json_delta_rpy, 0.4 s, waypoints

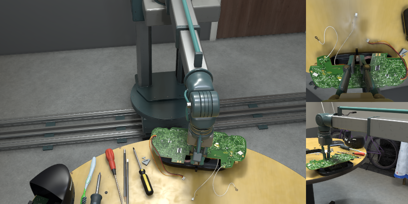R 947 -55 54, 0 0 -100, -27 -96 0, 14. Camera 1630 -269 937, -73 8 -68, 12 99 -1

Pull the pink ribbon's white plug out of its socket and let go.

{"arm": {"position": {"x": -0.2, "y": -0.3, "z": -6.5}, "grip": 0.00}}
